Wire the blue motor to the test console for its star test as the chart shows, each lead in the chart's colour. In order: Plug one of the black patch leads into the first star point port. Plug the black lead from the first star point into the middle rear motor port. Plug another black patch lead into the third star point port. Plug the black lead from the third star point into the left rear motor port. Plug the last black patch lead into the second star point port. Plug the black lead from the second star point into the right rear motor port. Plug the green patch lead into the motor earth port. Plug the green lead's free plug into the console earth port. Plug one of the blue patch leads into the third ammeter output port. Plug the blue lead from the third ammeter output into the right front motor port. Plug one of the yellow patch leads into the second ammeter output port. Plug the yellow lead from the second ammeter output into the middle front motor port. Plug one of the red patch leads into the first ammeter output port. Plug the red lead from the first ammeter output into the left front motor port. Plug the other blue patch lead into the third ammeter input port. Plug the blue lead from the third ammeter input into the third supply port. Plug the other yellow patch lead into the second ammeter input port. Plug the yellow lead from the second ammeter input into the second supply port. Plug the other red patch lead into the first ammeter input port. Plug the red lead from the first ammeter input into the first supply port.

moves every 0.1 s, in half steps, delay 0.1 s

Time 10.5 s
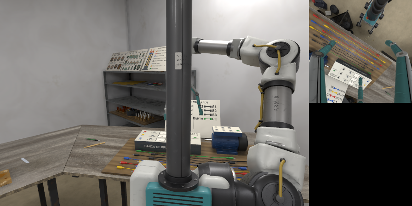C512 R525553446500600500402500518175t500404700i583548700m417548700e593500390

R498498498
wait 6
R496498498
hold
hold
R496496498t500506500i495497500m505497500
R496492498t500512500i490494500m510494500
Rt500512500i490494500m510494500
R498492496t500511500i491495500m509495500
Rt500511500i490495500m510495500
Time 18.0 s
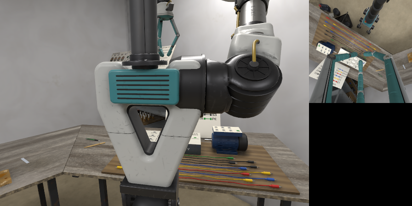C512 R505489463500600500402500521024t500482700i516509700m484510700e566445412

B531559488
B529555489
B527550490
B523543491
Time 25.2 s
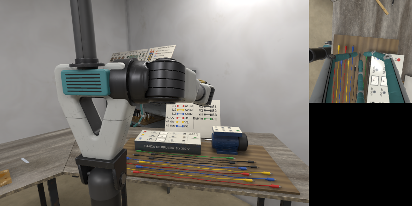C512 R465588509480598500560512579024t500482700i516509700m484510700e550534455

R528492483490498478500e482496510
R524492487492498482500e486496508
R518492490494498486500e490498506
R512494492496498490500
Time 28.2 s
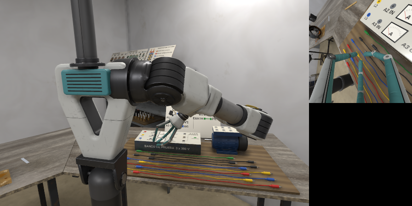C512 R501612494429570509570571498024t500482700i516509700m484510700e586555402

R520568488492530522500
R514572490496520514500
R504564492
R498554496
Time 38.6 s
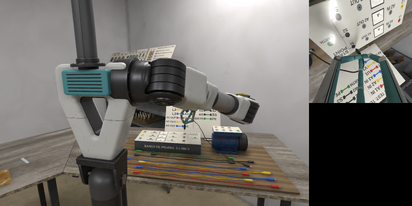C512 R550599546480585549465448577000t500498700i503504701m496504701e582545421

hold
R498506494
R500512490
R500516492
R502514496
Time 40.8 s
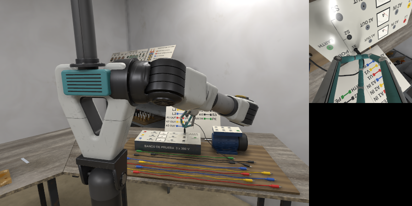C512 R550607546480585549465447577000t500500698i503505700m496505701e581547420

R500528492
R500528494t500538478
hold
hold
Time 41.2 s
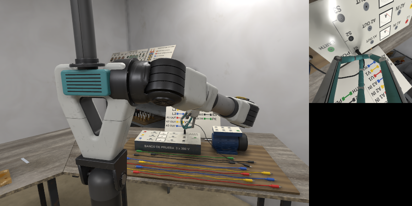C512 R550609546480584550465446577000t500502697i503506701m496506701e581548419

hold
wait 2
R498508498
R496498500
R496492502
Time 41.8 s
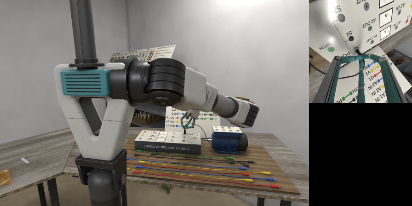C512 R550608546480584550465446577000t500502697i503506701m496506701e581548419

R494488502t500536480i451468464
R494492500t500525487i463475475m538475475
R496496500t500503497i488489491m513490491
Rt500487501i507500498m494501498
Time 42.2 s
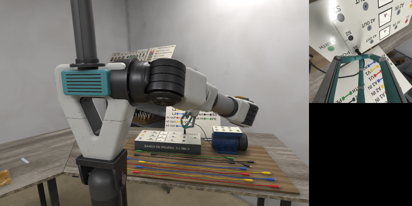C512 R550608546480585549465448577000t500500698i503505701m496505701e581548420

R496496496t500495501i502498499m499499499
R500480488t500493502i506501501m495503501
R506462478t500491501i510505501m491506501
R513434462496500498500t500490500i509505500m489507500
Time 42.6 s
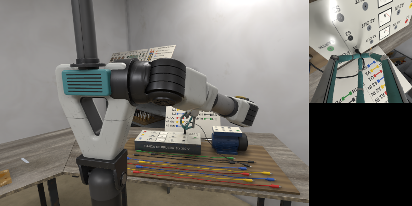C512 R550607545480585548465448577008t500490699i509505699m491505700e582547419

R523412447492498494500t500494500m494504500
R531400433482494486500i501501500m499501500
R540404425472492479500
R550422421461490475500m501499500
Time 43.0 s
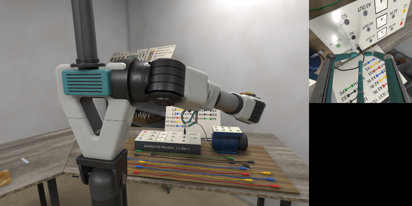C512 R554594537483588544462453579025t500482699i516509699m483510700e587540416

R558446421457490471500
R564470421455488471500
R566486423457488471500e500460518
R564500425457488471500e498464518
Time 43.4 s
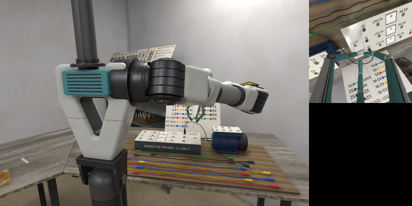C512 R565587524495597523452477585025t500482699i516509699m484509700e588532419

R562510427457490471500e494474520
R562518431457490469500
R561524433457490469500
R559530435457488469500e488492522
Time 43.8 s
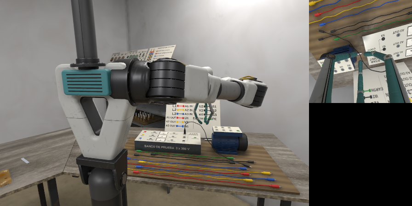C512 R576589511509600501445504584025t500482699i516509699m484509700e587528421

R559534437457488471500e490480522
R557538437457488471500e491470524
R557542437457490471500e489462528
R557548437457490469500e485468530
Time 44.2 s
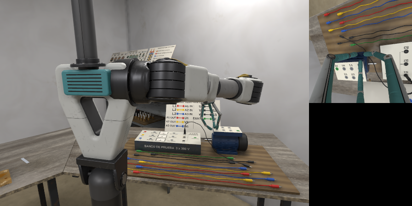C512 R587595500525595479443532576025t500482699i516509699m484509700e585524425

R557556437457490469500e481476532
R557564437459488469500e477494537
R555574439459488471500e471506541
R553586441459488471500e463528545
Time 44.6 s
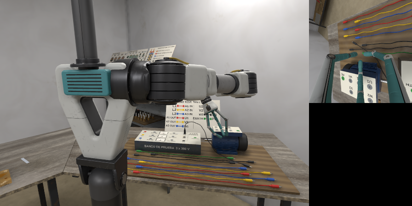C512 R597603489542582461446557562025t500482699i516509699m484509700e582522430

R549596447461490471500
R539596455469492477500
R529590463480494484500
R519574474
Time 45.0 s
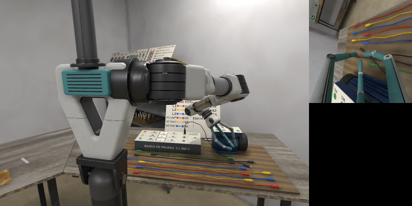C512 R606617480554566448453575546025t500482699i516509699m484509700e576530436

R512558482
R506536490
hold
hold
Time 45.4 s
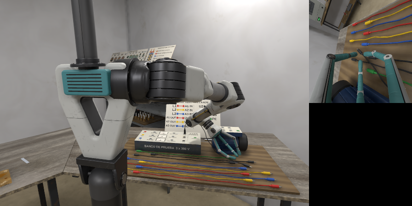C512 R608626478556563447454578543025t500482699i516509699m484509700e574534436

hold
hold
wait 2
R508504490m501500500
R518512482t500506499i493496498m507496498
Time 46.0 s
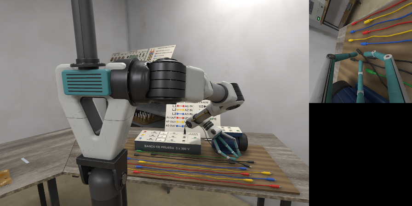C512 R609627477557563447454577543024t500482699i516509699m484509699e575535436

R524520479500502500500t500502500i498499500m502499500
R520524482t500503499i496498499m504498499
R512524488t500510497i488493496m512493496
R504522494t500502499i498499499m502499499
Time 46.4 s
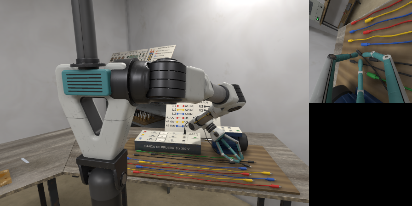C512 R612631475556563446454577544008t500488698i509505698m492505698e575537434

R500520498t500507498i491495497m509495497
R498518498t500494502i507504503m493504503
Ri506504503
R496506498
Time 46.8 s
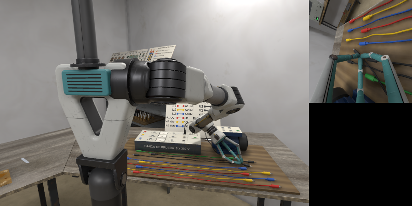C512 R612634475556563446454577544009t500487699i510505698m492503698e574539435

Rt500499501m494505502
Rt500501501i500501501m499502502
Rt500504500i497500501m502500501
Rt500505500m503500501
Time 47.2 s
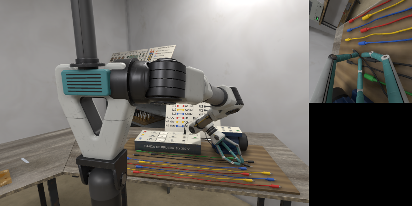C512 R612634475556563447454577544010t500487700i509503699m490503699e574539435

Rt500505500i496500501m504500501
Rt500505500i496500500m504500500
Rt500505500i495499500m505500500
Rt500505500i495499500m506499500
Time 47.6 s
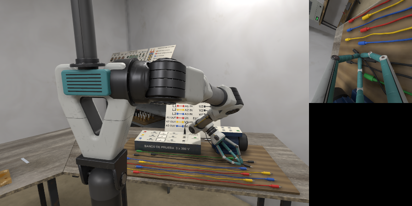C512 R612634475556563447454577544002t500493700i507502700m493502700e574539435

R500492496t500506500i494499500
R500484496t500508499i493498499m507498499
R500468496t500508499i492497499m503500499e510480498
R498448496t500511495i486493494m514493494e516468498
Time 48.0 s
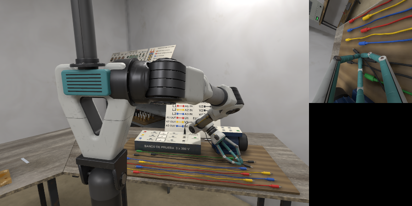C512 R613632475556563447454577544000t500496701i506503702m493504701e575538434

R496424498t500519491i476486488m524486488
R496410498t500525488i469482483m532482483
R498426496
hold
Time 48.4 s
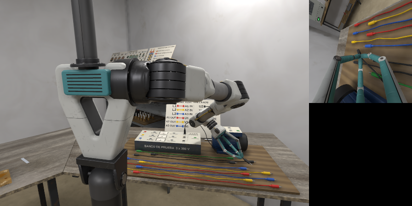C512 R613620475556564447454577544000t500496700i504503701m494504701e579530432

R498480498
R496492500
hold
hold
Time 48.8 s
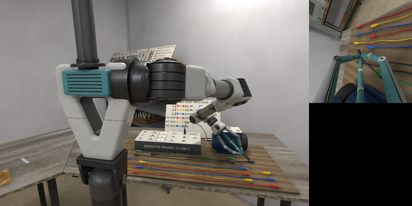C512 R612619475556563447454577544000t500496700i504503701m494504701e579529432

hold
R498468502504506500500t500528487i467480481m535480481
R500440510512512500500t500532484i462477476m540477476
R500410520522520500500t500532483i461476475m540477475
R503398526530526499500
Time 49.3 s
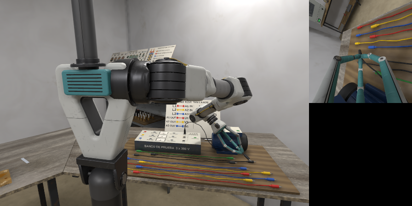C512 R612615476554565447456576548000t500497700i503504701m495503700e581526431

R501394532536528501500t500532484e524444479
R501396536538532501500m540476475e520444480
R499400538538532501500
R497406538538532501500
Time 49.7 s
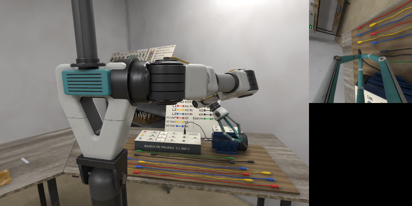C512 R613598482545576453466563570000t500497700i503504701m495503700e585517427

R495410538538532501500
R493414538538532501500
R493416536538532501500
R491422536538532501500
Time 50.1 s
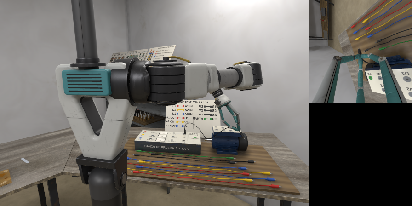C512 R612587488538584462477549584000t500497700i503504701m495503700e587512424

R487424536540532501500
R485430534540532501500e512474480
R483432534540532501500e512474478
R481438534538530501500e510476480
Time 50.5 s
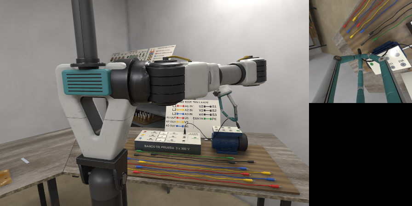C512 R610575496531592476495527596000t500497700i503504701m495503700e589507421

R477442535538530503500
R475446535538530503500
R473452537540532503500
R471456537540532501500
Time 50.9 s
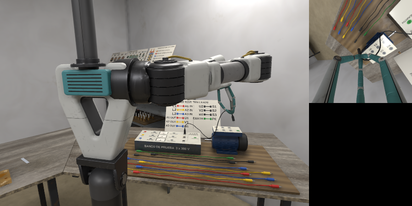C512 R607568502527595489509509599000t500497700i503504701m495503700e590504417

R471464539540532501500
R469468541538532501500
R471478543538532503500
R475486545538532503500
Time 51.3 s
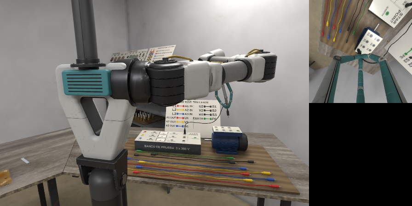C512 R602562509526596505526488596000t500497700i503504701m495503700e592504415

R483500546540532501500
R491514546540532501500
R503536542540532501500
R511554534538530501500e513532472
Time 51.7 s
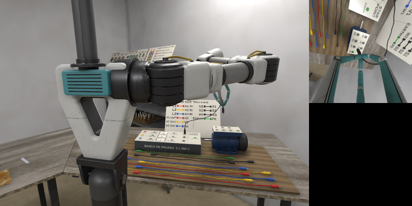C512 R600563518528594520542470585000t500497700i503504701m495503700e593508413

R517570524534526501500
R518576516528522501500
R514574512520514502500
R512564510
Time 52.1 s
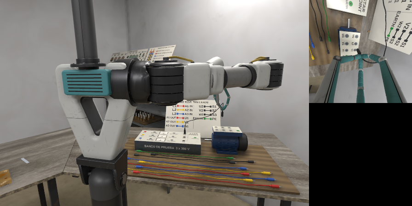C512 R603573523531590532554456572000t500497700i503504701m495503700e595513409

R506542508
hold
hold
hold
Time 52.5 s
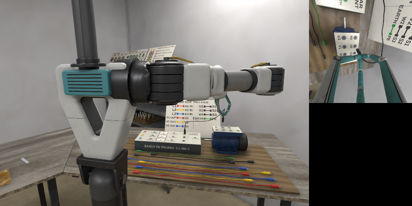C512 R605581525531589534556454569000t500497700i503504701m495503700e595516408

hold
hold
hold
R492504494
